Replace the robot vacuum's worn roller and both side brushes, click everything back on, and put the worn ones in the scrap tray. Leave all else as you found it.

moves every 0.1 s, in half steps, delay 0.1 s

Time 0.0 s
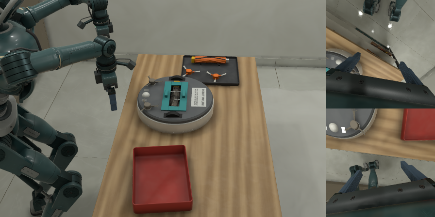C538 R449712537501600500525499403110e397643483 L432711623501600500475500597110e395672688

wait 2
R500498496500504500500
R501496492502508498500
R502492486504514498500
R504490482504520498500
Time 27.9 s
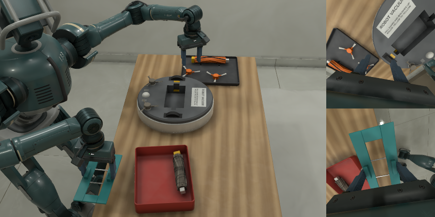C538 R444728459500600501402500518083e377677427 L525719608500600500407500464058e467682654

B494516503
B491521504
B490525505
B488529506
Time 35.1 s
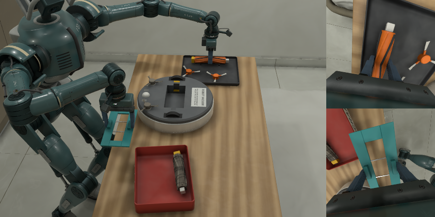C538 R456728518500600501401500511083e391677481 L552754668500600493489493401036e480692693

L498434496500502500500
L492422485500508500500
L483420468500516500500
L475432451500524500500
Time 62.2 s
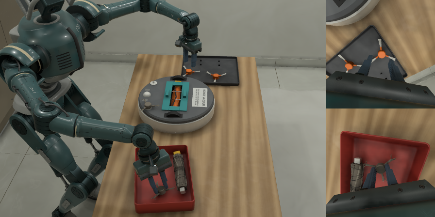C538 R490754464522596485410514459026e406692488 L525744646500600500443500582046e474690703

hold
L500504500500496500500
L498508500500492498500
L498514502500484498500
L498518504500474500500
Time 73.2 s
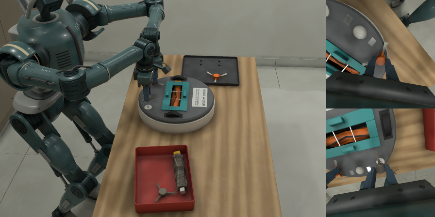C538 R479729561500600501487501401026e426675509 L483738604501600500460501592026e486687680

hold
L500528502502500502520
hold
hold
L503530494502500504500
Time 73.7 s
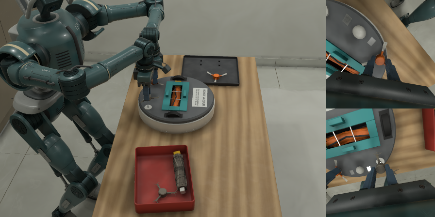C538 R479728561500600501487501401026e426675509 L483738605501600500460500592035e486687680

hold
hold
R505498494500502500500 L500520498
R506490485500504500500 L500506496
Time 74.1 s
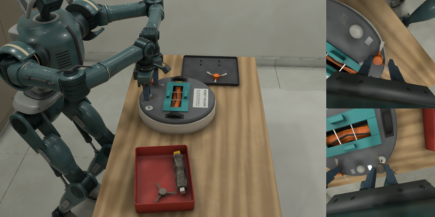C538 R479729561500600501486501401026e426675509 L483738605502600499460501592045e486688680

R508490461500512500500 L508482499504500504500
R509496433500522500500 L523452507502496502500
R510504413500530500500 L542444521500490502500
R511512403500532500500 L569462532500484500500
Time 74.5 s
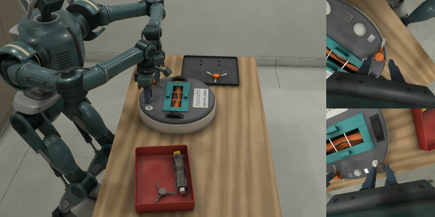C538 R481727552501600501477501403026e423675505 L485733605500600500459500591046e486685680

R513518399500534502500 L588488540502482500500
R513520397500534502500 L594504542500480500500
R513520397498534500500 L596514543500480500500e495502513
R513520397498534498500 L598516543500480500500e497498506
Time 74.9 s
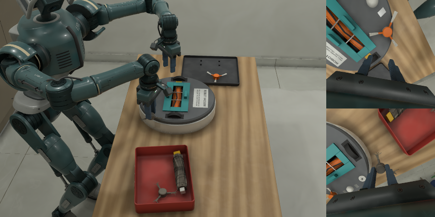C538 R483730530500600501453501412026e417677497 L503728613500600500447500585046e484684685

R513522399500532500500 L596514541500480498500
R515522401500532500500 L596516543500478498500
R512526411498530500500 L596518543500478498500
R511532421498526500500 L596518541500480498500
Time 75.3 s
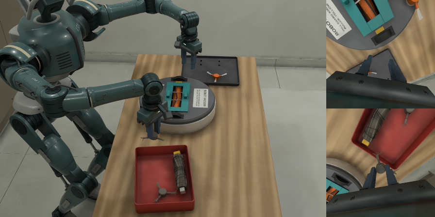C538 R486735508500600501432501426026e413681494 L525731622499600500434500575046e484685685

R509540437500520500500 L592518538500480498500
R507548454500514500500 L589520536500482498500
R505554474498508498500 L579528533500484498500
R503556490498504498500 L567540527500486498500
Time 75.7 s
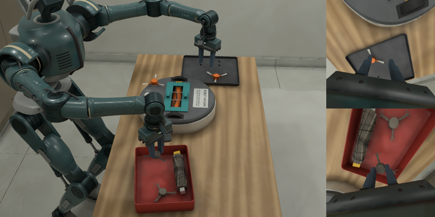C538 R488743493500600501421500438026e413685494 L545735631500600500423500564046e487686678

R500550498500502500500 L548544519502490500500
R500540500 L525540509502494500500
R500526500 L508528503500498498500
R500510500 L502512500
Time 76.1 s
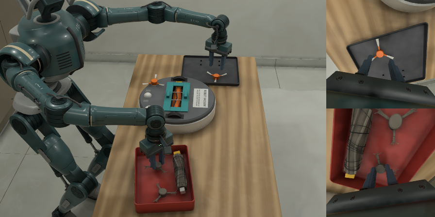C538 R488754492500600500420500440026e414691494 L556744635499600500418499558046e489689668

R500502502
hold
hold
hold
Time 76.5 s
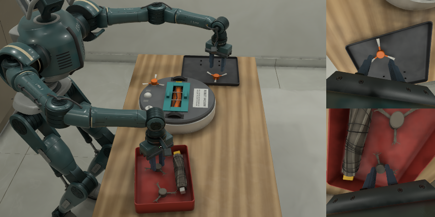C538 R488756492500600500420500440026e414691494 L556745635500600500418500558046e489690669

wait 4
R498498500
hold
hold
hold
L500502500500496500500
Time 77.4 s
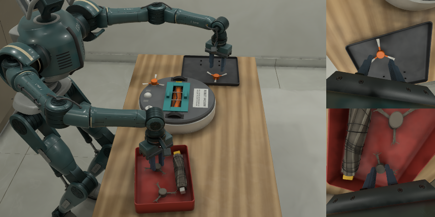C538 R487755492500600500420500440026e414691494 L556745635500600500418500558046e489690669

L500506500500490500500
L500512500500480500500
L500516500500472500500
L500518500500468500500
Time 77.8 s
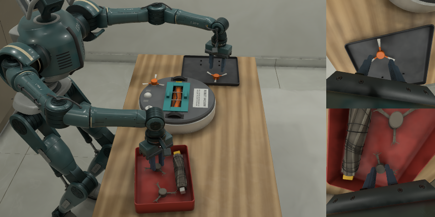C538 R488755492500600500420500440026e414691494 L556746635500600500414500551046e489691669

L500520498500466500500
L500520498500470500500
L500520500500476500500
L500522502500484498500
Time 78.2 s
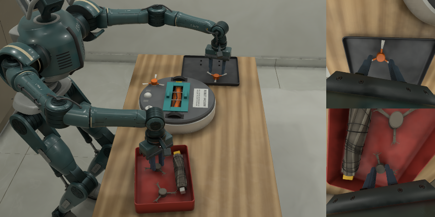C538 R488755492500600500420500440026e414691494 L556751635500600500404500529046e489693668

L500522500
L500516502
L500506500
hold
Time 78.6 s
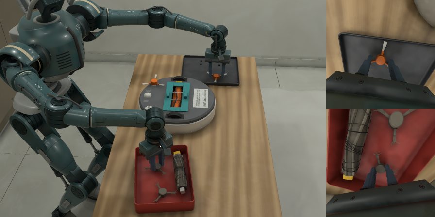C538 R488755492500600500420500440026e414691494 L556755635500600500402501522046e488695669

hold
hold
R500500500500500500520 L500500500500500500460
L500500500500500500460
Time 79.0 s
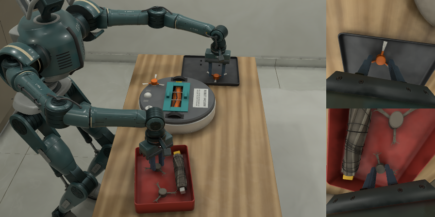C538 R488755492500600500420500440027e414691494 L556755635501600500402501522046e488695669

L500500500500500500460
L500500500500500500465
hold
hold
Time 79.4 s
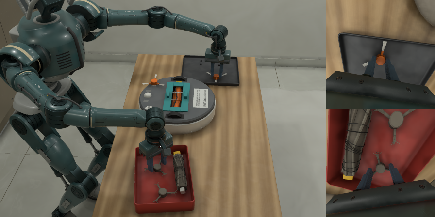C538 R488755492500600500420500440046e414691494 L556755635501600500402501522026e488695669

R500498500 L500496500
R500486500 L500484500
R496468500 L498468498
R488446503e485466488 L494446495e502490504
R471434505 L491428489e501466508
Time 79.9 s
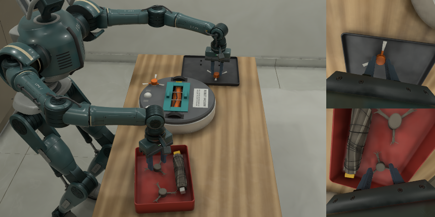C538 R487752492500600500420500440046e413690493 L556751635501600500402501522026e488693669

R445440508 L480422480
R423454510 L467424468500498502500
R408462512 L451440452500498502500
R402470515e412480460 L440458441500498500500
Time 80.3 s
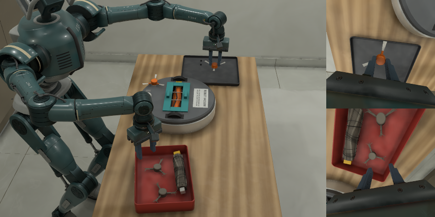C538 R476739494501600500420500440046e402683486 L552735631500600500402501521026e488686672

R406474516 L433476434500498500500
R414478515 L429490430500498502500
R437486509 L428496426500498502500
R461490506 L426496426500498500500
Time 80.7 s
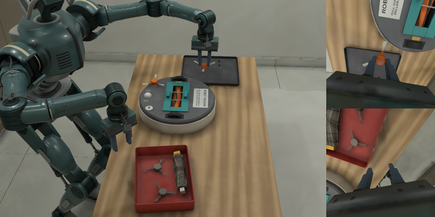C538 R456733497501600500420501440046e384680479 L537729617500600500402500520026e488683673

L427496428500498500500
R496500502 L427498428500498502500
L428498426500496502500
L425496428
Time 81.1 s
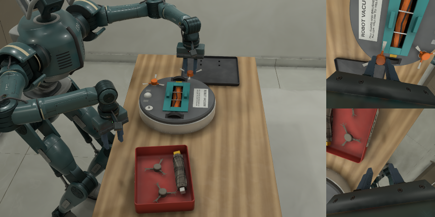C538 R451732498500600500420501440046e380680478 L521728601500600500402500518026e488683669

L425494428500498500500
L427494428500498500500e502490446
L428496426500498500500e498486441
L427496428500498500500
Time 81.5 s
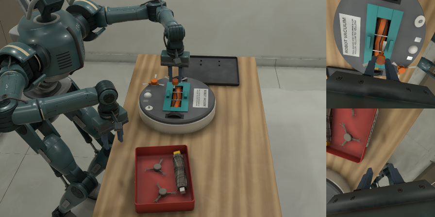C538 R451732498500600500420500440046e380680478 L504727585500600501401500516026e489682658

L429496430500498500500
L433496432
R500500500 L436504437500498500500
L446510446
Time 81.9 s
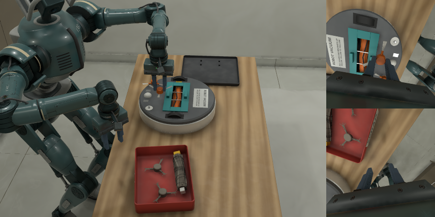C538 R451732498500600500420500440046e380680478 L488727569500600501401500515026e488680644

L464516464
L482516482
L493510493
hold
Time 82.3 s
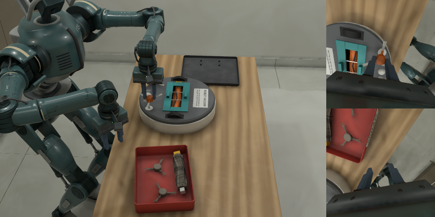C538 R451732498500600501420500440046e380680478 L480729561500600501401500514026e486681636

hold
hold
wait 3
R500500500500500500534 L498512500
L498522498498498502500
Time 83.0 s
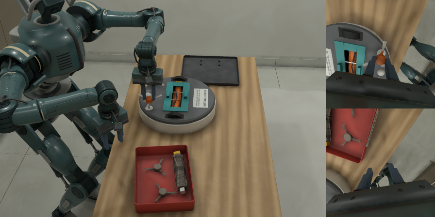C538 R451732498500600501420500440047e380680478 L479730561500600501401500514026e486681635

L498526498
L498526500498500500500
L498524500
L500520500
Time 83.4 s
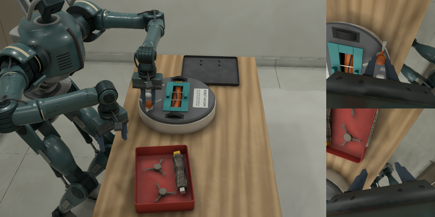C538 R451732498500600501420500440080e380680478 L479736560500600500401500513026e487684636

L500514500
L500508500
L500508500
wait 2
L500516500
L500526500
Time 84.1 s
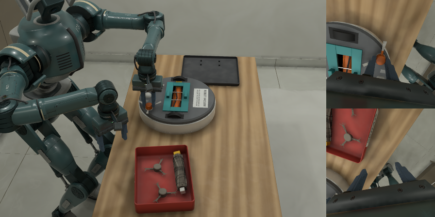C538 R451732498500600500420500440080e380680478 L479738560500600499401500513026e487686636

L500536500
L500544502
L500548502
L500552502
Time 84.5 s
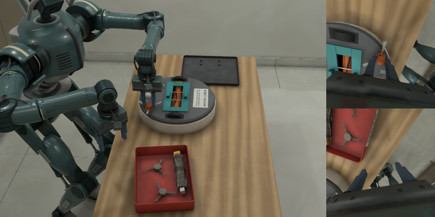C538 R451732498500600500420501440080e380680478 L479738560500600498401501513026e487686636

hold
L504504498500500500500
hold
hold
